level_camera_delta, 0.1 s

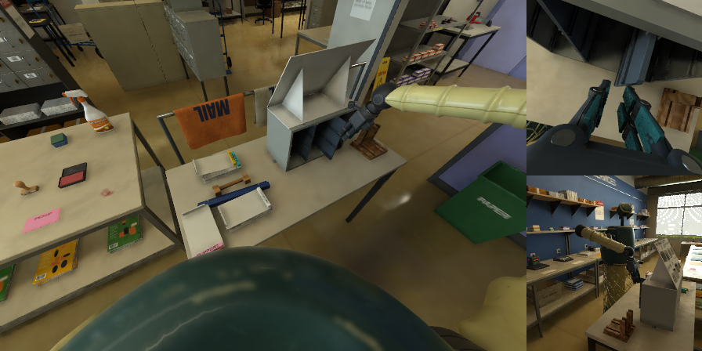R 388 534 677, -16 94 30, 88 0 48, 24. Base. Head 8 51. Camera 766, 0 78 62, 100 0 0

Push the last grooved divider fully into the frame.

R486500526500500500500 B500500500 E501500
